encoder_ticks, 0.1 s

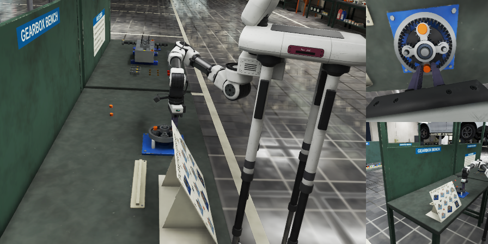R joints 27 107 -84 137 -75 82 82, 475 223 94, 0 0 -100, 46 -89 0, 22. Torso joints 634. Base. Camera 76 1652 786, 22 -89 -41, -96 -27 7
2358,3261,1089,3608,1198,2976,2981,22,634,0,0,2048

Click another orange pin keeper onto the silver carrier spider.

2360,3263,1093,3606,1202,2979,2978,32,634,0,0,2048
